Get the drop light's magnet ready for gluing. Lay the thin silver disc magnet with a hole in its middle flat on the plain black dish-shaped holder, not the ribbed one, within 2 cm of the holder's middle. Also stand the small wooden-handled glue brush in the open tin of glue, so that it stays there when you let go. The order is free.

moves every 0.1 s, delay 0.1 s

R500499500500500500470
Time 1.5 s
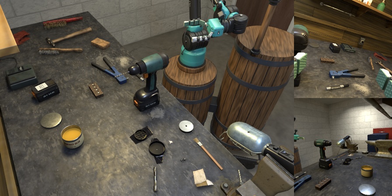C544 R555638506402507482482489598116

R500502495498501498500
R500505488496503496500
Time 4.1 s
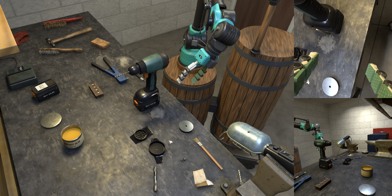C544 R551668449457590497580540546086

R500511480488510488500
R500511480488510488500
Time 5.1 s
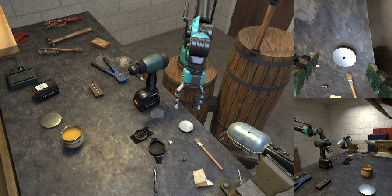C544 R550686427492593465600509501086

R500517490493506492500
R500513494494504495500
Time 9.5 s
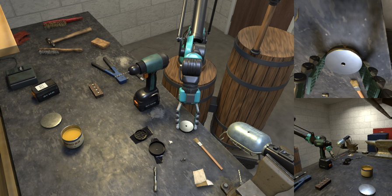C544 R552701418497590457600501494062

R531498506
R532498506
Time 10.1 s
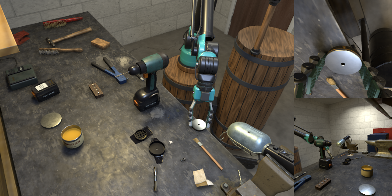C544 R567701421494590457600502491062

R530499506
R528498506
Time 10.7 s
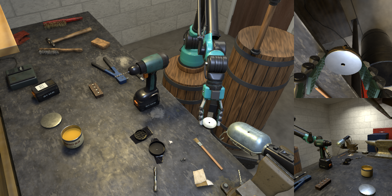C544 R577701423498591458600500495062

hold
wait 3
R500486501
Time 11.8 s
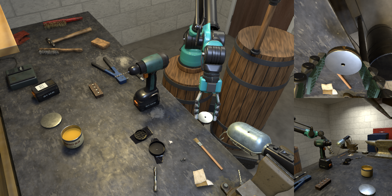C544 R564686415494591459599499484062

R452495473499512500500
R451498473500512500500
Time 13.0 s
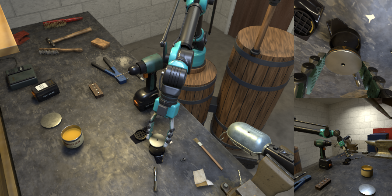C544 R517688389479591464586500450062

hold
R501498501
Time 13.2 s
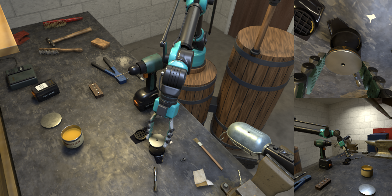C544 R517688389479591463586500450062

hold
hold
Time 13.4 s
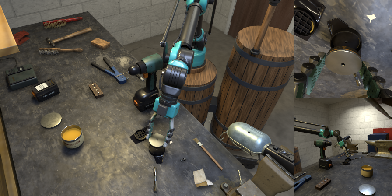C544 R517688389479590463586500450062

R502498501
hold
hold
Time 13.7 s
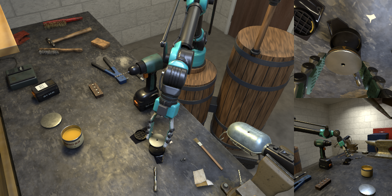C544 R517688389479590463586500450062

hold
R501506502
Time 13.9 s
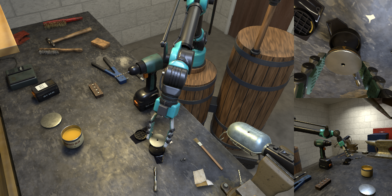C544 R518688389479590463586500450062

R501514502
R501516502
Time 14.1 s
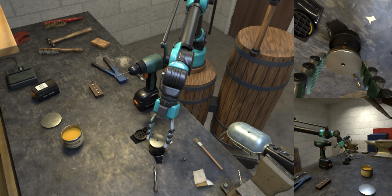C544 R518690389478590463586500450062

R501513502
R501509501
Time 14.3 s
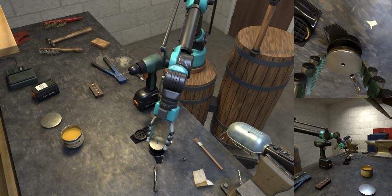C544 R518694389478590463586500450062

R501505501
R501502501
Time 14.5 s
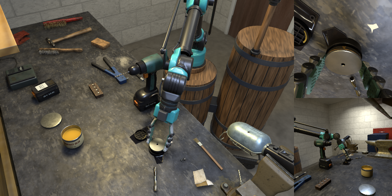C544 R518696389478590463586500450062

hold
hold
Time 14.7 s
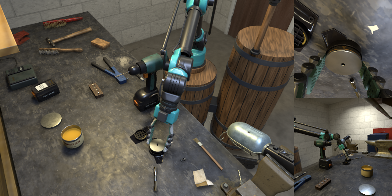C544 R518697389479590463586500450062

hold
R501498501500500500524
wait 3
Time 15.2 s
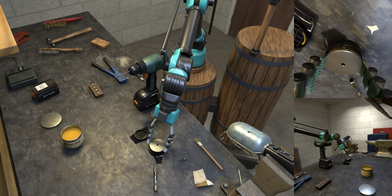C544 R518697389479590463586500450063

hold
hold
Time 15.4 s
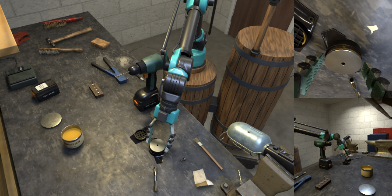C544 R518697389479590463586500450084

hold
hold
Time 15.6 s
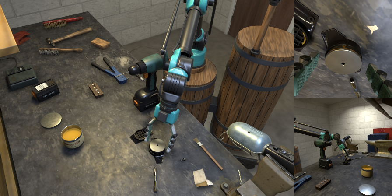C544 R518697389479590463586500450086

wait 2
R502488501
R504477501500499500500
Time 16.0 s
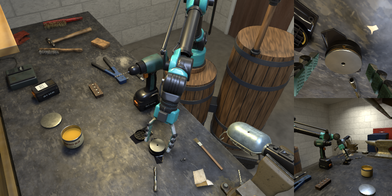C544 R518697389479590463586500450086

R512472503500494500500
R519473504499488500460
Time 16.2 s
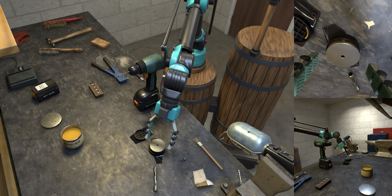C544 R520690390480591463588500453086

R524479505498484500460
R526487505498482500460
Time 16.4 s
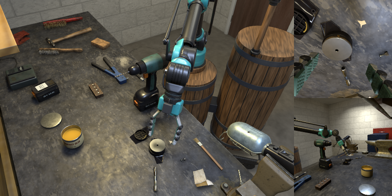C544 R525685390484590460593500463086

R527493505498482500500
R527496505498482500460
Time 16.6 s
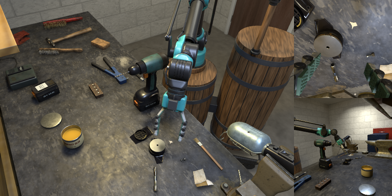C544 R529684391489590457596499473075

R526498505498482500461
R525499505499482500500
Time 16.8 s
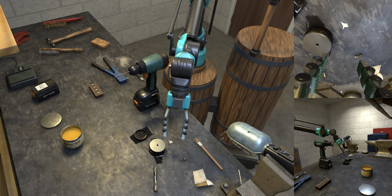C544 R535684392494589455599499486048

R525500505499482499500
R525501504499482499500
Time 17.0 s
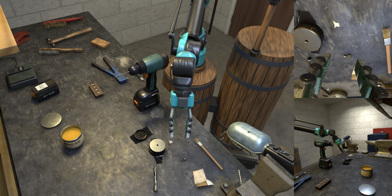C544 R540684393500589454600499499043

R525501504498482500500
R525501505498482500500
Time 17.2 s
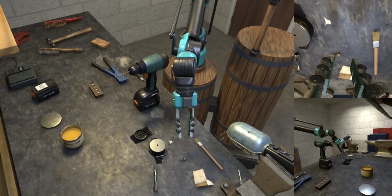C544 R547685393508588453599499516030

R526502505499482500500
R527504504499483500500
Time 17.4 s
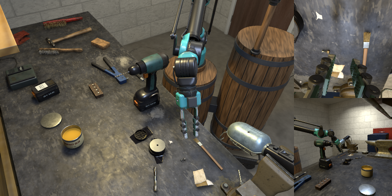C544 R552685395514588454596500529030

R525506502499485499500
R522507502499487499500
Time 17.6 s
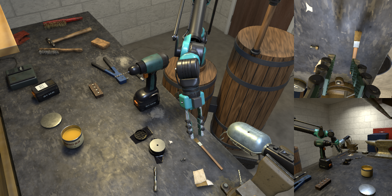C544 R557687395520587455592500540030

R515507500499491500500
R510506499499494500500
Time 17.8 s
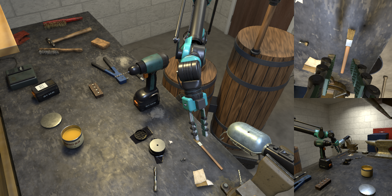C544 R561689395523587456589500546030

R504503499
R501500500500499500500
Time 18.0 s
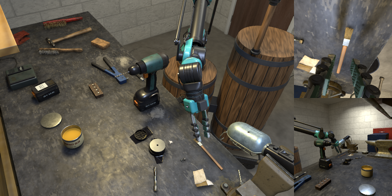C544 R562690394524586456587500549030

hold
hold
R503508497
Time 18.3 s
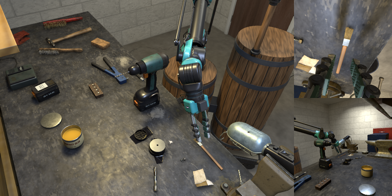C544 R562690394524587456587500549030

R505517493500499500500
R506520491
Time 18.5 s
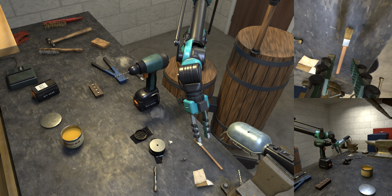C544 R563692393524586456587500549030

R506518492
R505514494
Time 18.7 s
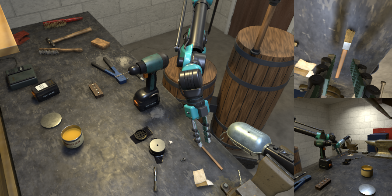C544 R564697391525586456587500550030

R504509496
hold
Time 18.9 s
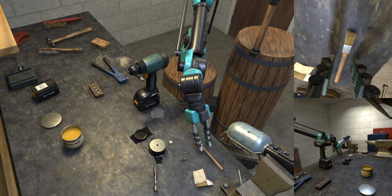C544 R564700390525587456587500550030

hold
R500498501500500500470
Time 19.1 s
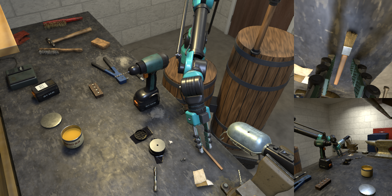C544 R565701389525587456587500550030

hold
hold
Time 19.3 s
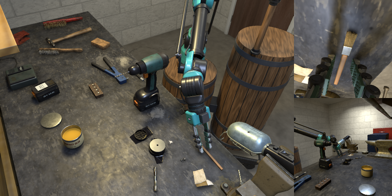C544 R565701389525587456587500550027

hold
hold
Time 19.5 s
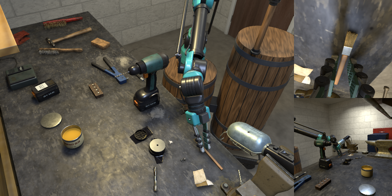C544 R565701389525587456587500550009

hold
hold
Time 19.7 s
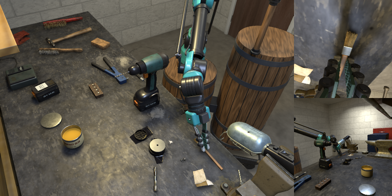C544 R565701389525587456587500550009

hold
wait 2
R498491507500502500500
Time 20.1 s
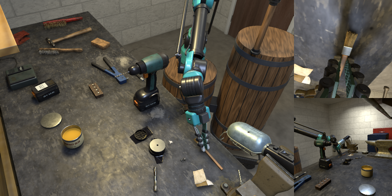C544 R565701389525587456587500550009

R496484514500504500500
R494485519500510500500
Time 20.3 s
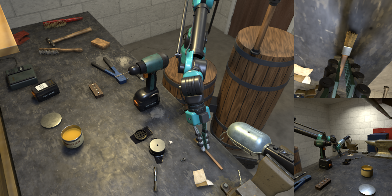C544 R564698391524587456588500548008

R493491520500516500500
R493495520500518500500
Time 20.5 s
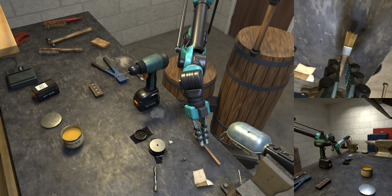C544 R562696395520587454592500540008

R494497519500519500500
R494500520500519500500
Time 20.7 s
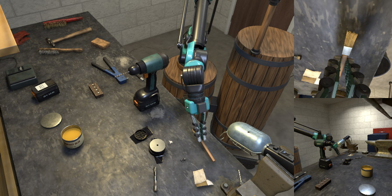C544 R561695399514587452596500527008

R493502520500518501500
R493504520500515501500
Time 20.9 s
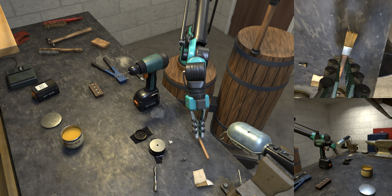C544 R559696403507586450599500513008

R494507519500512500500
R496509514500507500500
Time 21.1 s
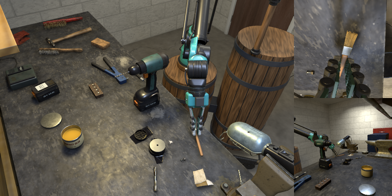C544 R558697407501586450600500503008

R498509508
R500505503
